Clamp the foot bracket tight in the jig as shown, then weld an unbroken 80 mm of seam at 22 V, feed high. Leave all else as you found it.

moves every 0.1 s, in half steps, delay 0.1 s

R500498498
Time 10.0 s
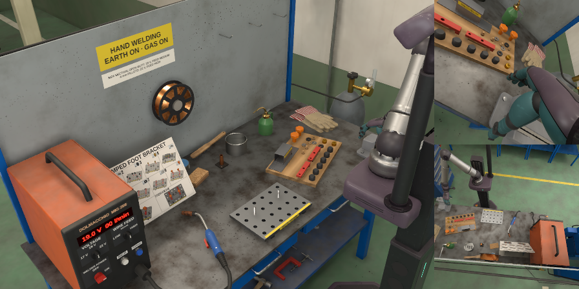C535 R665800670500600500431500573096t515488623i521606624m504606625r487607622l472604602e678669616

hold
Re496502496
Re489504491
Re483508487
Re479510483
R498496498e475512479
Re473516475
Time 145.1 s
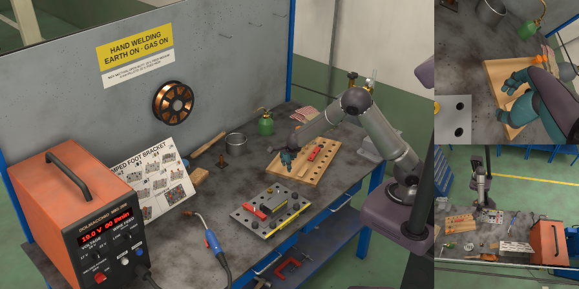C535 R565810642511599499480503598034t515522624i523571625m507572625r490540566l479539560e609691573

R574498582502454504500
R574498582502454504500
R568498579500458502500
R562498569500464502500
R553498561500468502500
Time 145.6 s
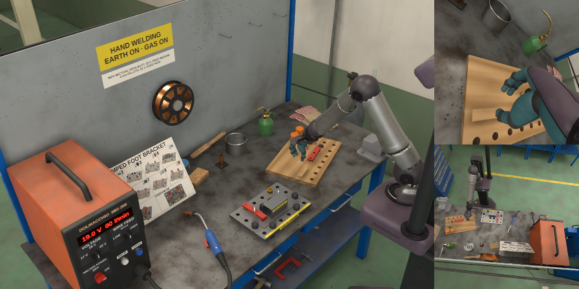C535 R581810660509600503448502585034t515522624i523571625m507572625r490540566l479539560e621688589

R549498556500470504500
R549498556500470504500
R549498554500472502500e649528598
R549500556500470502500e659544594
R551504555500466504500e671568591
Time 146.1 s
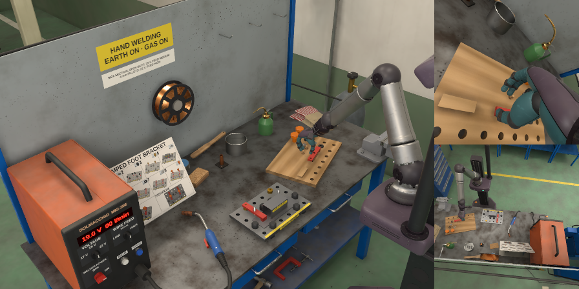C535 R591810672508600505430502571034t515522624i523571625m507572625r490540566l479539560e647690611

R551510557500464504500e673590585
R549524554500470504500e646596573
R540538546502478504500
R526548529
R513548513500494502500
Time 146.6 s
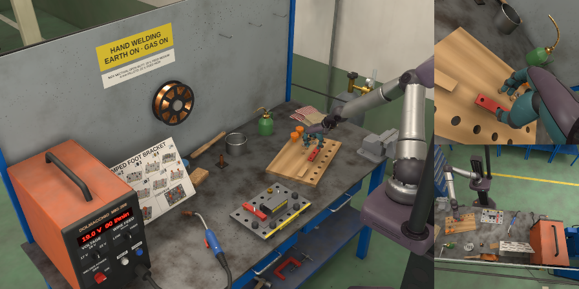C535 R601814684505600506415500553034t515522624i523571625m507572625r490540566l479539560e679706628

R504532504500498500500
hold
hold
hold
hold
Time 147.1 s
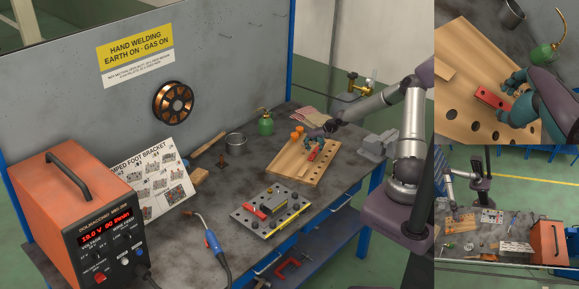C535 R603821686504600507414500551034t515522624i523571625m507572625r490540566l479539560e681712632

hold
R500498496
R498498494
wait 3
R500500498
R500512498
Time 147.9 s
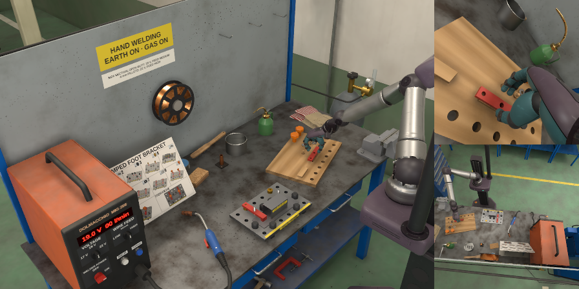C535 R603821686504600507414500551034t515522624i523571625m507572625r490540566l479539560e680711631

R500526498
R500536498
R500536498
R502524498
hold
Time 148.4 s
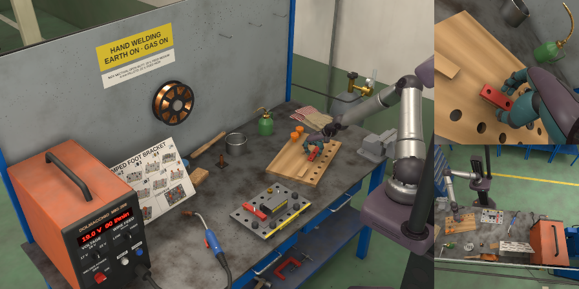C535 R602827686504600507414500551034t515522624i523571625m507572625r490540566l479539560e678713633

hold
Rt500505500i500495500m500495500
Rt500511500i500489500m500489500
Rt500511500i500489500m500489500
Rt500502500i500498500m500499500
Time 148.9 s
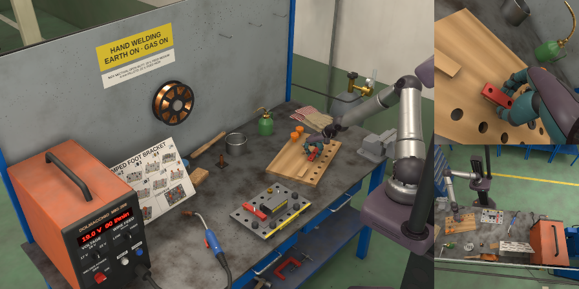C535 R603828686504600507414500551021t515529624i524565626m507565625r490540566l479539560e677714634

Rt501511496i499496498m499497497r500500499l500500499
Rt503524491i498490496m499491495r500500497l500500497
Rt504531486i498484494m499485493
Rt503529487r500500497l501501497
Rt503530487i498482493m499483493r500500497
Rl501501498
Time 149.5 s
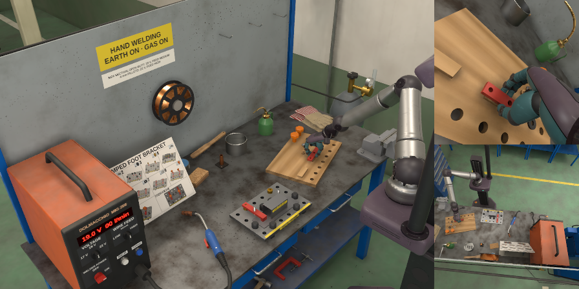C535 R603828686504600507414500551018t516532623i524565625m507565625r490540562l479540556e677714634

Rr500500497l500500498
Ri497483494l500500498
Rt503531486r500501497l500500498
R500490498
R500474498l500501498
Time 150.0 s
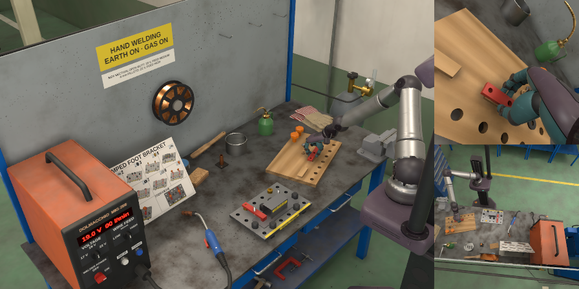C535 R603828686504600507414500551018t515531624i524564625m507564625r490540558l479540553e677714634

R500454498
R500432498t503531487r499501499
R496418492500502500500
R485414477500508500500
R474428463500518500500r500502499
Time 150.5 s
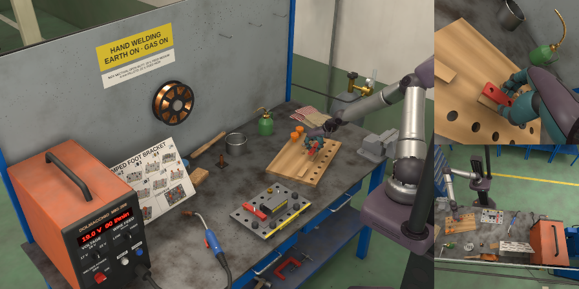C535 R602818685504600507414500551018t515531624i524564625m507564625r490541557l478541551e681710630

R468452454500532500500
R465472452500540500500
R466484454500540500500
R468488456500536500500
R470492456502534500500
